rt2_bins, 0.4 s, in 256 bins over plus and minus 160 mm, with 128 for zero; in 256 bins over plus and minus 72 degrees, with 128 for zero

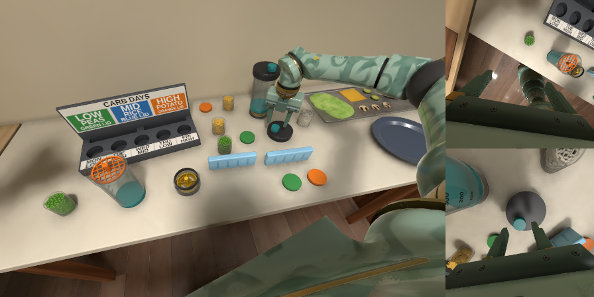R 486 -431 73, 0 -1 -100, -77 -64 0, 48. L 424 314 337, -1 0 -100, 6 -100 0, 110. Base. Head -26 51. Camera 127 -33 530, 56 -28 -78, -44 -90 0

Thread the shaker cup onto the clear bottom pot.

0 128 128 148 128 128 128 143 139 72 91 128 128 144 0 128 128 128 128 128
